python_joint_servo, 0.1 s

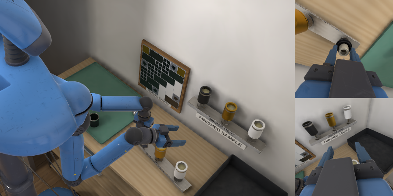R joints 29 -11 142 0 -60 0, 468 -427 359, 83 -45 -32, -48 -88 0, 72. L joints -41 43 44 0 -88 -125, 522 -176 98, 0 0 -100, -23 97 0, 42. Torso joints 807. Base. Camera -364 -881 1573, 54 42 -73, 68 -73 8
right.servo_j([0.501, -0.193, 2.484, 0.002, -1.041, 0.001])
right.gripper.move(0.072)
left.servo_j([-0.723, 0.754, 0.774, 0.002, -1.530, -2.185])
left.gripper.move(0.042)
torso.move(0.807)
base.move(0.000, 0.000, 0.000)

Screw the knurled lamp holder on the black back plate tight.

left.servo_j([-0.724, 0.749, 0.783, 0.003, -1.533, -1.739])
